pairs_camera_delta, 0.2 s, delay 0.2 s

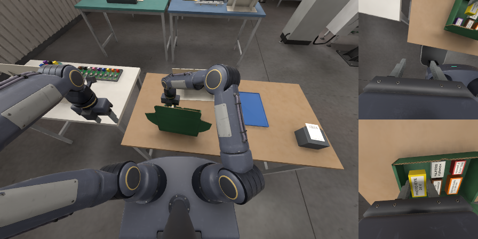R -55 -69 817, -2 59 81, 98 16 -9, 39. L -308 3 511, 0 50 87, 100 0 -1, 65. Base. Head 0 60. Camera 776, 0 -50 -87

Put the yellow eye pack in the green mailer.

R: position x=+0 y=+36 z=+63 rotation rx=+0.3 ry=+0.0 rz=+0.0 grip=+13 | L: position x=+0 y=+0 z=+0 | base forward=+0 left=+0 turn_left=+0.0
